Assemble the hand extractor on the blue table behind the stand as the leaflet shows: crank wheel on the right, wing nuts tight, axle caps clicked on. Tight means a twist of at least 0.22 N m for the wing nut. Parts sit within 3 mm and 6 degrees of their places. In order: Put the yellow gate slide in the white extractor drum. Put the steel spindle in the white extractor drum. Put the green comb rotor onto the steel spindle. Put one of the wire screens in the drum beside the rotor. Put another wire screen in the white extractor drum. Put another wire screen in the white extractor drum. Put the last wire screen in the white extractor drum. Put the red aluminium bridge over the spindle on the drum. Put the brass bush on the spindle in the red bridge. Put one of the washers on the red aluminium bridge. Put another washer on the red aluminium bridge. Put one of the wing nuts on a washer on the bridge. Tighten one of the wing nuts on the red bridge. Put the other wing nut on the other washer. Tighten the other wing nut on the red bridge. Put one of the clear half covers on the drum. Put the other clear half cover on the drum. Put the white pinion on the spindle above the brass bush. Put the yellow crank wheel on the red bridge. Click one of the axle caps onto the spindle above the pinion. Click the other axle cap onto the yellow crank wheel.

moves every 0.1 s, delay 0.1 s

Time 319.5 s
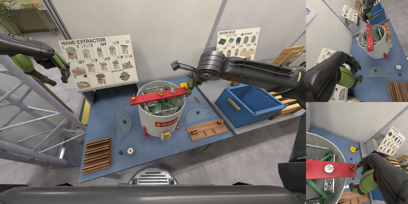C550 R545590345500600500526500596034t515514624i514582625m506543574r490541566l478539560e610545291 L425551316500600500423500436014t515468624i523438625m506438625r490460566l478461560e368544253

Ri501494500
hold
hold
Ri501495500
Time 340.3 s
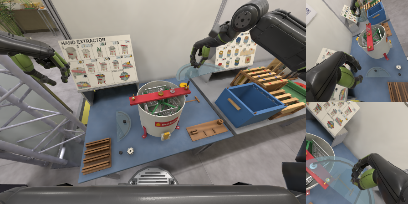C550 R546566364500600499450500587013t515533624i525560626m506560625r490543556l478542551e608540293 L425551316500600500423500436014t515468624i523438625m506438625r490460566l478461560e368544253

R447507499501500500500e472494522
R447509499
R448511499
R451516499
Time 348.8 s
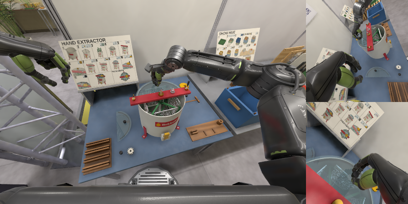C550 R504593363497600502456497590013t515533624i524561626m506561625r490543556l478542551e587549308 L425552316500600500423500436014t515468624i523438625m506438625r490460566l478461560e368544253

hold
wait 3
Rt502510497i499492498m500496499 L504513503500498500500t500512500i501488500m500488500
Rt501500500i500499500m500499500 L508529507500495500500
Rt500498500i500502500m500502500 L510539510500493500500i500491500
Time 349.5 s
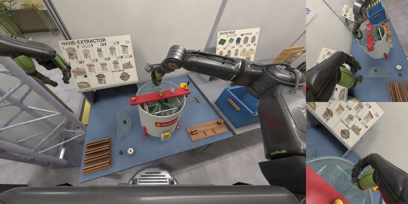C550 R504593363497600502456497590013t515533624i525561626m506561625r490543556l478542551e587549308 L426554317500600500424500435020t515470624i523436625m506435625r490460566l478461560e368545252

R501498499t500496500i499504500m500504500 L510543511501492500500
R501491499t500491500i500511499m500511500r500499502l500499501 L511545512501492500500
R501482499t500489500i499512499m500512500r501497503l500499504 L511546512500492500500
R501472499t500493500i499507499m500507500r500498506l500499503 L511546512500492500500
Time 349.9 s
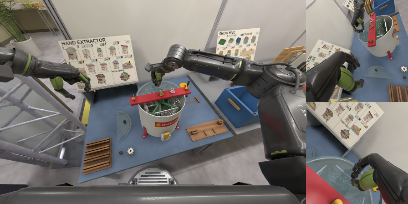C550 R505591363497600502456497590029t515525625i525569626m506569626r490542557l478541552e587547308 L430576323500600500433500426038t515480624i523427625m506426625r490460566l478461560e367549251

R503466498t500498500m500501500r500499504l501499505 L511546512501492500500
R514472493i500499500r500500503 L511546512501492500500
R528483488r500500502l501499504 L511546512501492500500
R538486484r500500502e531494482 L512546513501492500500e505506518
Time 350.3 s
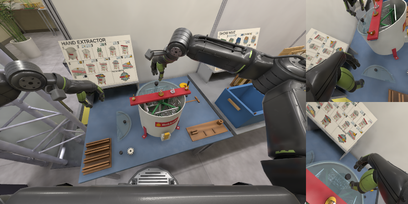C550 R507580361498600502456497590037t515521625i524573625m506572625r490540562l479540557e589543306 L434594327500600499441500419038t515480624i523427625m506426625r490460566l478461560e368551254

R543485482499500500500r500500502 L512545513501492501500
R544484480r500500502l500500501 L511545513501492501500
R544484480 L510546512501491500500
R544485480499500499500 L510546513501491500500
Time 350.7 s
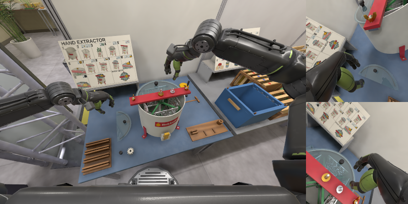C550 R526573353497600502456497590037t515521625i524573625m506572625r490540565l479539559e607541293 L439618334500600499452499412038t515480624i523427625m506426625r490460566l478461560e371557265

R544484480r500500501 L510546513501492500500
R543484481e527497468 L510546513501492500500
R544484480 L509547513501491500500
R544484480499500499500 L509546513501492500500
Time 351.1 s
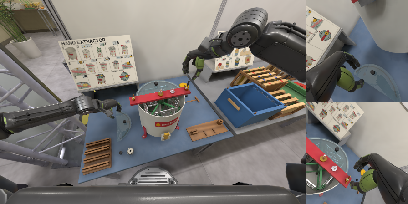C550 R543567346498600502456498590037t515521625i524573625m506572625r490540566l479539560e617541283 L443636339500600500462500408038t515480624i523427625m506426625r490460566l478461560e375564272

R544485480 L508545511501492500500
R543484480 L505539507501494501500e516522513
R543484480 L502530503501497501500
R543484480499500499500 L500516501
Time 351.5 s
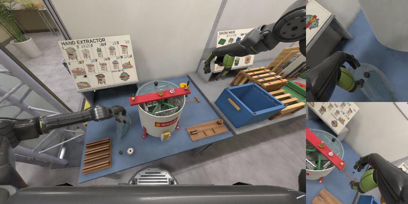C550 R563561337499600501456498590037t515521625i524573625m506572625r490540566l479539560e626542267 L447656343500600500472500404038t515480624i523427625m506426625r490460566l478461560e382576279

R543485480 L499504500500499500500
R544486481
R541487482499500500500
R529490486
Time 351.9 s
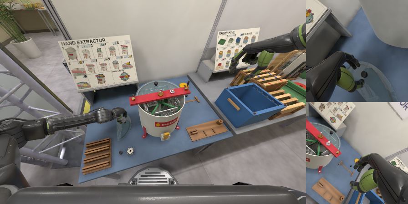C550 R582554329500600501456499590037t515521625i524573625m506572625r490540566l479539560e631545254 L447660344500600500473500404038t515480624i523427625m506426625r490460566l478461560e384578280

R515493492499500499500
R505495496
hold
R499498499
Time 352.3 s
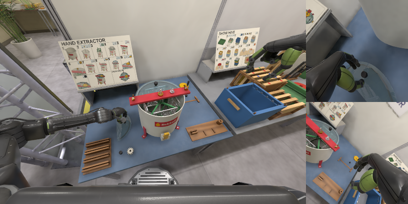C550 R591552325500600500456500590037t515521625i524573625m506572625r490540566l479539560e632546250 L446660344500600500473500404038t515480624i523427625m506426625r490460566l478461560e383578280

L500499499
hold
hold
R498499499
hold
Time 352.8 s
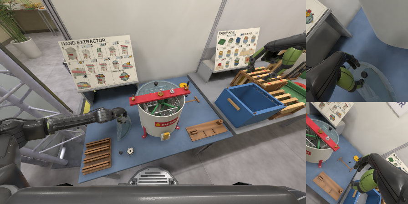C550 R591551325500600500456500590037t515521625i524573625m506572625r490540566l479539560e632546250 L447660344500600500473500404038t515480624i523427625m506426625r490460566l478461560e384578280

R498499499
hold
hold
hold
L500507498t500495500i500505500m500505500
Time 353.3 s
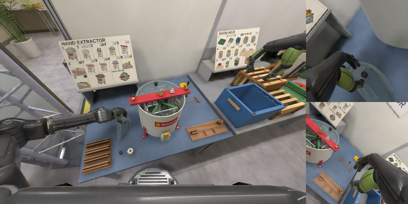C550 R590551325500600500456500590037t515521625i524573625m506572625r490540566l479539560e632546250 L447660344500600500473500404038t515480624i523427625m506426625r490460566l478461560e384578280

L501514497500501500500
L501516497i500505500m500505500
L500514498t500497500i500505500m500505500
L500508499t500497500i500505500m500505500
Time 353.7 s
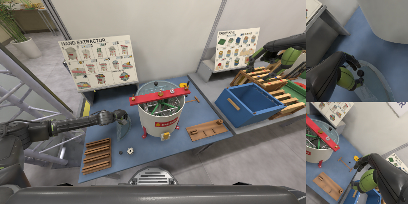C550 R590551325500600500456500590037t515521625i524573625m506572625r490540566l479539560e632546250 L447667343500600500472500404027t515475624i523433625m506433625r490460566l478461560e385582280

Li500505500m500505500
Lt500497500i500505500m500505500
Lt500497500i500505500m500505500
Lt500497501i500505500m500505500
